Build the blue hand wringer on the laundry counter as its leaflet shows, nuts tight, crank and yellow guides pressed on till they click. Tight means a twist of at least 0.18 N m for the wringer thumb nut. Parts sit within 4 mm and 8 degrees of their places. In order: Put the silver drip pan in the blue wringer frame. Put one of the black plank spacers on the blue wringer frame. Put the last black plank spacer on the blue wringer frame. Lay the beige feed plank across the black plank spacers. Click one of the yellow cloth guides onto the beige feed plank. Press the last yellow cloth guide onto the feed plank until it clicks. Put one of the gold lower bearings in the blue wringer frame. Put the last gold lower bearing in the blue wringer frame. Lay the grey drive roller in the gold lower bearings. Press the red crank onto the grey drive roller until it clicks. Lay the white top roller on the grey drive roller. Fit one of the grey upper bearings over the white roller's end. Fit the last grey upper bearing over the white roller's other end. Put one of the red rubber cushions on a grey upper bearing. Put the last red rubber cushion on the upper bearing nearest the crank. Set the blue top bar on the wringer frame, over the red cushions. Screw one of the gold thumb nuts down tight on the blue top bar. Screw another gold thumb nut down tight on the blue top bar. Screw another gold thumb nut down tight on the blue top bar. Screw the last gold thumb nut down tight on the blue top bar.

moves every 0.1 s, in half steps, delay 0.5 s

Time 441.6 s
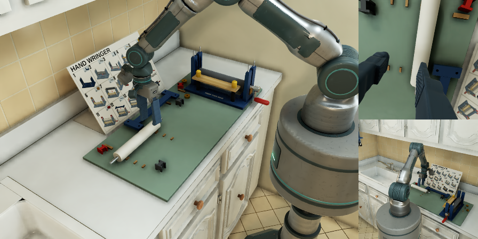C537 R466684503500600495422503563053e535561486

R503500500
hold
hold
hold
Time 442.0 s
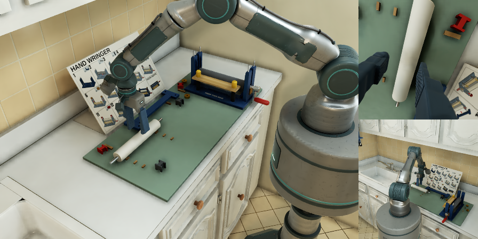C537 R458690499501600500417501555053e531568484

R503500502
hold
hold
hold
R503520500500498500500
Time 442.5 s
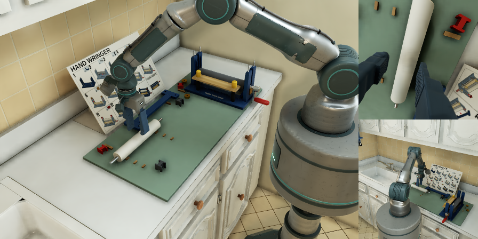C537 R458690499501600500417501555053e531567484

R502542497
R502554497
R503552500502500501500
R506540499
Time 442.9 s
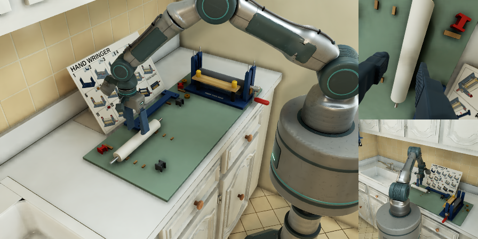C537 R459690500501600499417501555053e531567484

R504528498
R504512498
hold
R503500500
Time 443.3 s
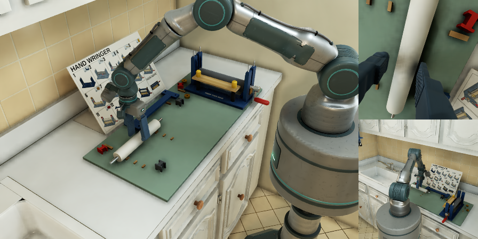C537 R459700499501600500416501555053e529573484

R501502498500500500478
hold
R503500500
hold
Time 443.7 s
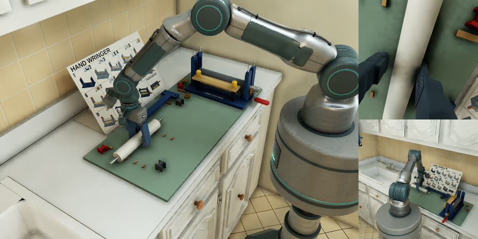C537 R459703499501600500416500555053e528575484

hold
hold
hold
hold
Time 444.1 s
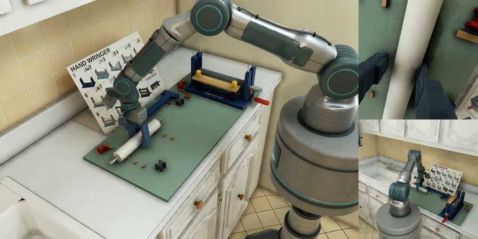C537 R459703499501600500416501555047e528576484

R500472500
R502440501499496502500
R511412508499484502500
R525404520500472500500
R543416539501468498500
R562436555500468497500
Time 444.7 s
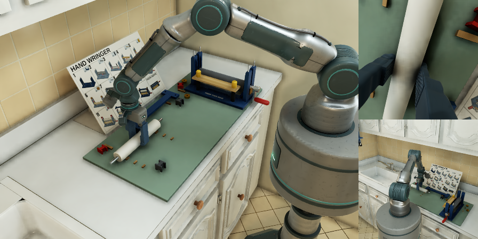C537 R459703499501600500416501555041e528574484

R573456566498468499500
R577464571498466499500
R579468572501466498500
R580470570501468498500
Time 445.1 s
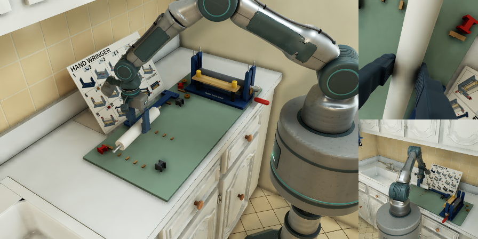C537 R462685502499600500409499542041e536560485

R580470570500468497500
R580470570500466497500
R580470570501466498500
R578470569501468498500
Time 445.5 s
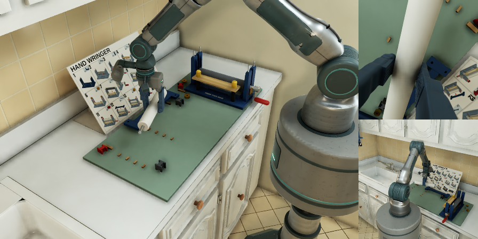C537 R476677514499600500402499521041e544551491

R577470571501468498500
R577470571501468498500
R580470570501468498500
R580470570501468498500
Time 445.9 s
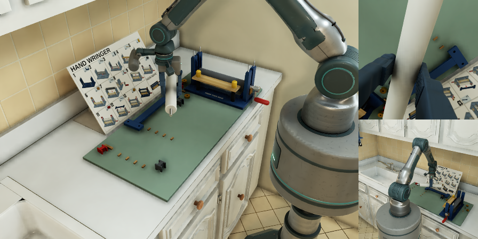C537 R494670532500600499400500492041e558541500

R580470570500466497500
R577470571501466498500
R577470571501468498500
R578470569501468498500
